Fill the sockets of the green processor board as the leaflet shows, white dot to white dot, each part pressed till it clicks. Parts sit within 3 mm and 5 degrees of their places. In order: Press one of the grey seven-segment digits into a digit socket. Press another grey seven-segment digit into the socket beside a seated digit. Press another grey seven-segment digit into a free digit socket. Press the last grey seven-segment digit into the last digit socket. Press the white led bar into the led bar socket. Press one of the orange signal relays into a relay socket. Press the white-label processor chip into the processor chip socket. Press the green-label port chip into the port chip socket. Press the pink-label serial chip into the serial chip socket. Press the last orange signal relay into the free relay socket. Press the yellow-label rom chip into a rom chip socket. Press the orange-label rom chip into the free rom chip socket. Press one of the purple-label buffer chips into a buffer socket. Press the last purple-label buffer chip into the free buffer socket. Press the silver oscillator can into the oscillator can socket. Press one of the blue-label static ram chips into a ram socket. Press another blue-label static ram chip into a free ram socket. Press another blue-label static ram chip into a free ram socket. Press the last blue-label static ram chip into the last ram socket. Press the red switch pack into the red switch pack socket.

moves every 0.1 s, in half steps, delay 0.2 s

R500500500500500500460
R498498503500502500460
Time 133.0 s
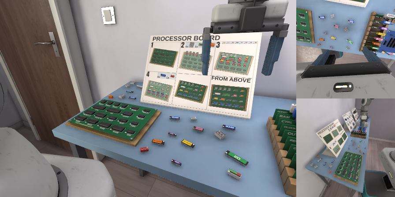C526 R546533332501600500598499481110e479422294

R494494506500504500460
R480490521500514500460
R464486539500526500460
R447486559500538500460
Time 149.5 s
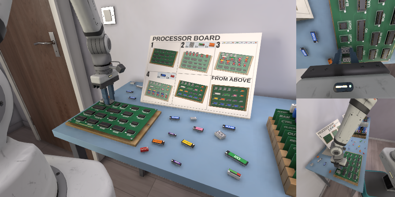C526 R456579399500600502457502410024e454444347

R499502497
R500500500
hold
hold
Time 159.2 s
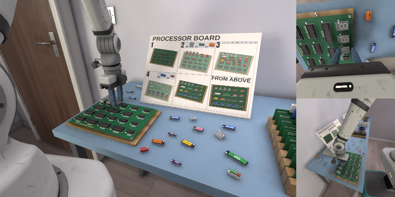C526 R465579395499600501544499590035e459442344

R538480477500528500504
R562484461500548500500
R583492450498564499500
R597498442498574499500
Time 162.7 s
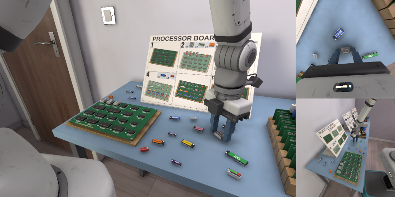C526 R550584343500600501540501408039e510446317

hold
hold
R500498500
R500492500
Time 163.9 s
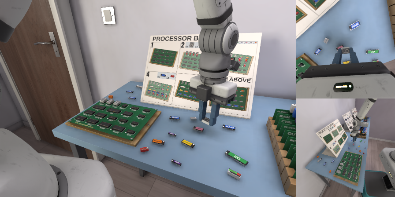C526 R537574351500600500572500431024e496438319

R405500559500420500500
R407500560502420501500
R407500560502418501500
R407500560502418501500
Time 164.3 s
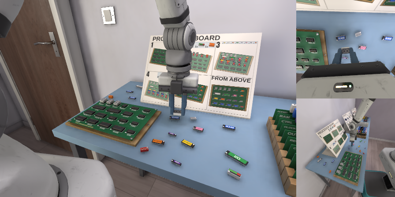C526 R516574364501600500599499484024e485436326

R405498559499418502500
R408498558499420502500
R408500558502420501500
R411504556502424501500
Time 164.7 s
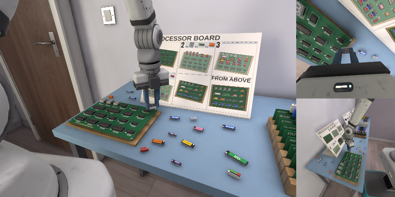C526 R496574377500600500589500545024e474436333

R419506551502430501500
R439510538500446500500
R461512525500466500500
R480512513501482503500
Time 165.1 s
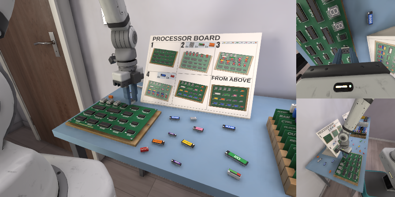C526 R478575388500600501553499585024e464439339

hold
R500502500
hold
hold
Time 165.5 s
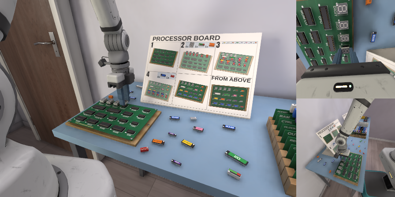C526 R474577391499600501543500590024e464440341

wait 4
R500500500
R497502501
R496506502
R496506502
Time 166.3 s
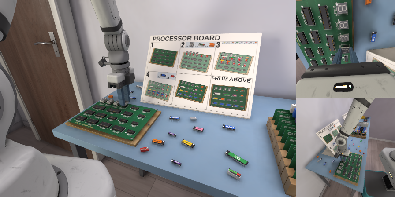C526 R474577390499600501543500590024e463440341

R497506501
R497506501
R498506499
R500504500
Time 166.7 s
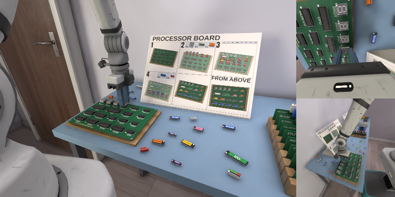C526 R473578391500600501543500590024e463441342

R500506500500500500500
hold
hold
R500502500
R500498500
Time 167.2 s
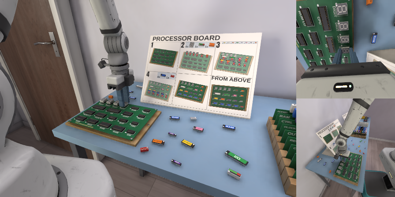C526 R473578391500600501543499590024e463441342

R501494498
R502492497
hold
hold
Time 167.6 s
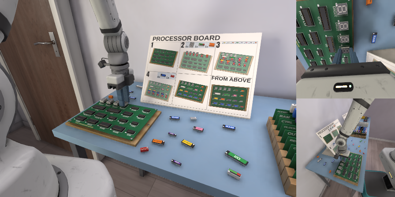C526 R474577391500600501543499590024e463441341

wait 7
R499502502
R498504503
R496506502
R497506501
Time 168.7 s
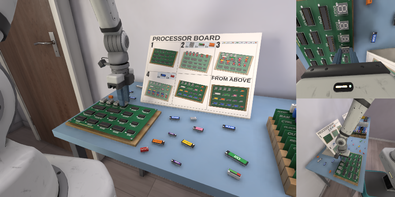C526 R474577391500600501543500590024e463441342

R498506499
R500506500
hold
hold
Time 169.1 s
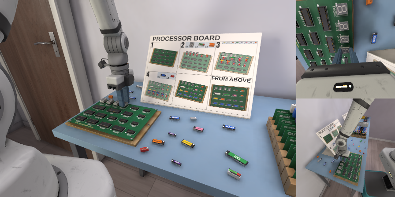C526 R473578391500600501543499590024e463441342

R500514500
R500522500
R500530500
R500536500
R500536500
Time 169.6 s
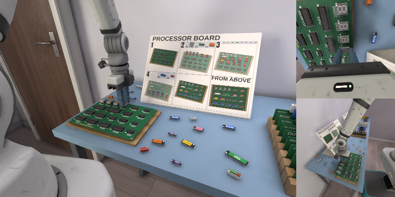C526 R473578391500600501543499590024e463442343

hold
hold
hold
R500518500
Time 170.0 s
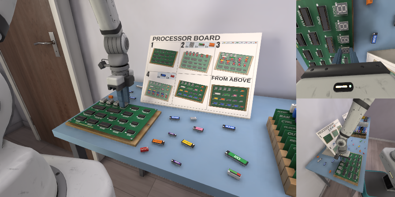C526 R473579391500600501543499590024e464442343

R500504500498500499511
R500500500
hold
hold
hold
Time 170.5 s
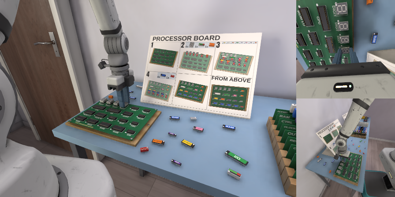C526 R473579391500600501543499590032e463442343

R501494498
R503490495
R512484484500502500500
R525482471500504500488
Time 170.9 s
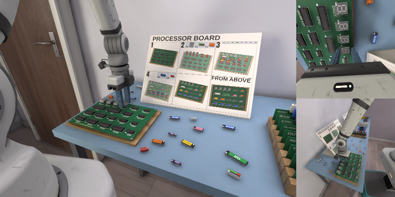C526 R474578391500600501543499590035e463441342

R546486448500506500500
R562492430500506500500
R572496418500508500500
R575498413498508499500
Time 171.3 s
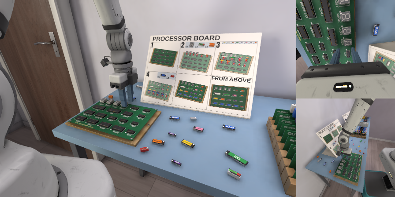C526 R481575382500600501546499589030e468437335

R576500411498508499500
R579502410500508500500
R579500410500510500500
R579500410498510499500
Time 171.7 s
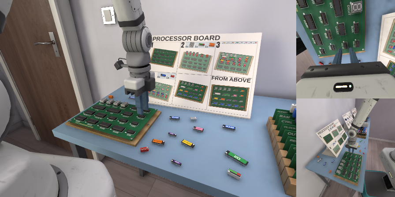C526 R497575364500600501551499586023e478433325

R579500410498508499500
R579502410498508499500
R579500410498508499500
R579500410498510499500
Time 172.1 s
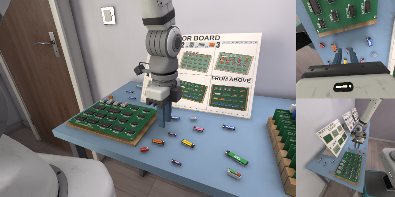C526 R514575344500600501557500582023e489432315

R581500411498510499500
R580502413498508499500
R575504417498508499500
R565508425498508499500
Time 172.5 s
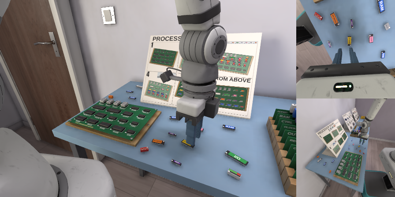C526 R531575325500600500563500578023e498433304

R551512444
R534514464498502499500
R518510483
R507506493
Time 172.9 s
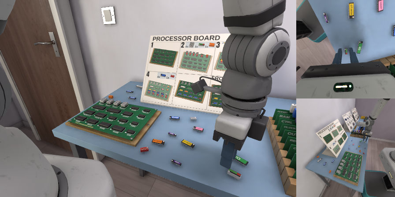C526 R543577311500600500566500575023e505435297

R503502499
hold
hold
hold
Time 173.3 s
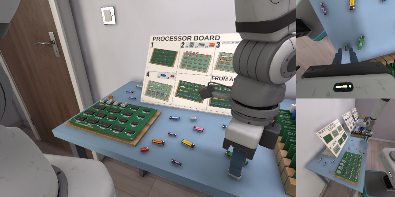C526 R545578309500600500566500575023e506436297

hold
R500508500500502500500
R499516502500504500500
R499522502500506500500
R499522502
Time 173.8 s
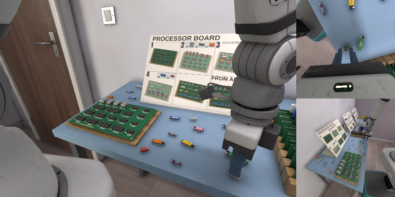C526 R545580309500600500567500574023e508437298

R502518501
R500512500
R500506500
R500502500501500498477
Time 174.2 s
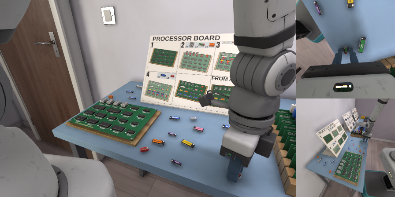C526 R545584310500600500569500573023e510439299

hold
hold
hold
hold
hold
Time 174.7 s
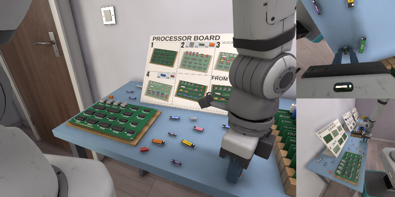C526 R545584310501600500569499573023e511440299

hold
hold
R500498500
R500494500
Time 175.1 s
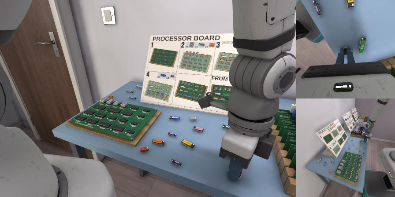C526 R545584310501600500569499573009e511440299

R498486503
R489468514
R476456527500498500500
R458458549499494502500
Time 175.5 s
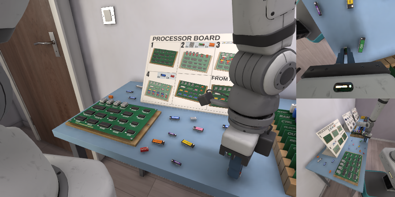C526 R544581311501600500569499573009e508437299

R444470571499490502500
R433484586500490500500
R427496591502490501500
R426500593502488501500
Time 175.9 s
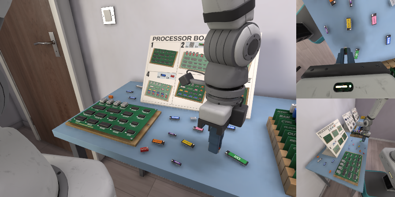C526 R535574323501600499565500576009e499433302

R425500595502488501500
R423500594502488501500
R423500594502490501500
R425500595502490501500
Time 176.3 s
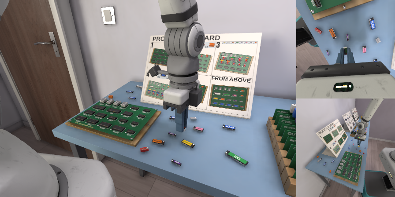C526 R516574345501600500557500582009e487432316

R427500596502488501500
R425500595502488501500
R425500595502490501500
R428504590502490501500
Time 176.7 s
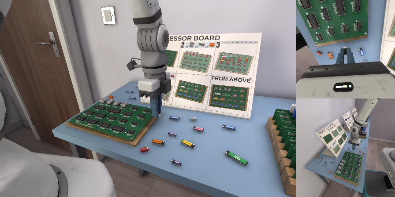C526 R500574365501600500550500587009e478434327

R436508580502490501500
R453512560499492502500
R470512540
R486510519502498501500
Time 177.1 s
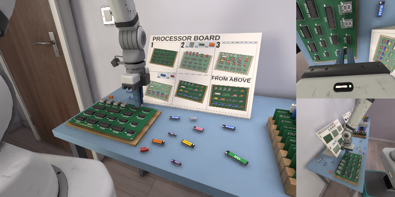C526 R487575382501600500544500590009e470438336

R496506507
R500504500
hold
hold
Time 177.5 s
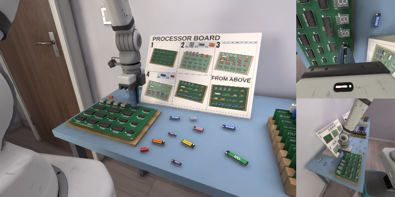C526 R485577384500600500543500590009e470439338

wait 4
R500500500
R499502502
R497504501
R496506502
R497506501
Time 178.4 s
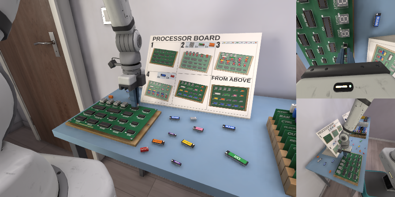C526 R485577385500600500543500590009e470439338

R499506502
R500506500
hold
R501502498
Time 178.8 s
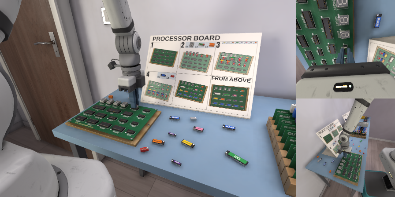C526 R484578385500600500543499590009e470440339

hold
hold
R501510498
R501518498
R501526498
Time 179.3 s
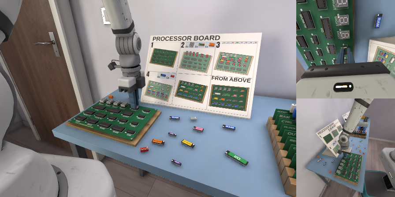C526 R484579385500600501543499590009e470441340

R501532498
R501534498
hold
hold
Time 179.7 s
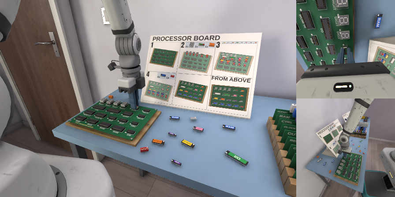C526 R484579385500600501543499590009e470441341

R501518498
R501504498497500501511
R501500498
hold
hold
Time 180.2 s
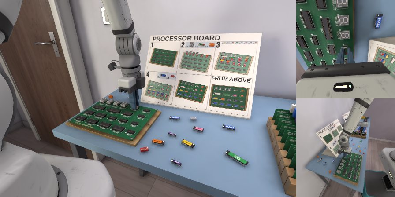C526 R484579385500600500543500590013e470441340

hold
R500494500
R500486500
R498474503
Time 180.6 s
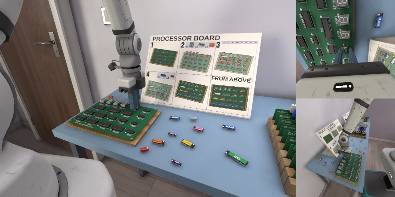C526 R484579385500600500543500590020e470441340

R492468509501500498503
R478476524501498498500
R462488542
R445496562500496500500
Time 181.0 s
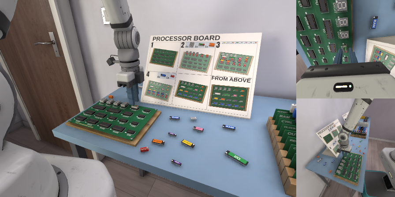C526 R483574386501600500543499590023e468438337

R432500576
R424500585500496500500
R423502586499496502500
R426506581502496501500
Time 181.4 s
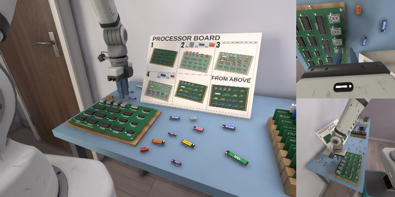C526 R469573403501600500540499591023e459443345

R434510572502496501500
R452516555
R469522535500498500500
R485518517
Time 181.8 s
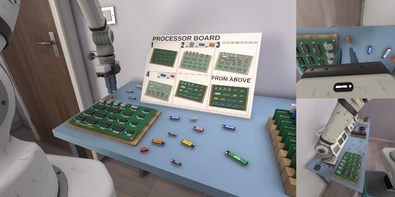C526 R456574417501600500538500592023e453449351

R495510504
hold
R500500500
hold
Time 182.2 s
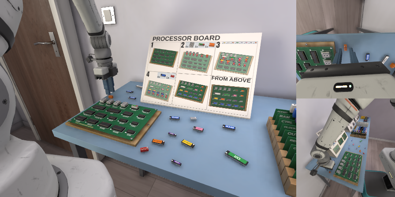C526 R453578420501600500538500593023e451453355

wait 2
R500508500
R500514500
R498520499
R498520499
